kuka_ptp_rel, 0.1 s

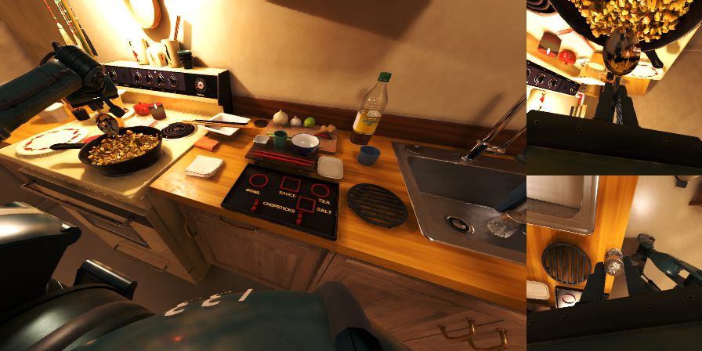R joints 139 60 -125 110 -66 90 108, 403 -299 187, 1 0 -100, -91 -42 -1, 28. L joints 87 84 -72 83 40 -82 -114, 452 714 213, 29 74 -61, -94 35 -1, 8. Torso joints 403. Base. Head 20 42. Camera 108 29 422, 70 25 -67, 34 -94 0

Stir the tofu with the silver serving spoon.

R: PTP_REL {A1 0.04, A2 0.03, A3 0.01, A4 0.05, A5 0.00, A6 0.02, A7 0.03}
R: GRIP(18.9)
L: PTP_REL {A1 1.00, A2 0.54, A3 1.09, A4 -0.24, A5 0.89, A6 -1.07, A7 -2.11}
L: GRIP(0.0)
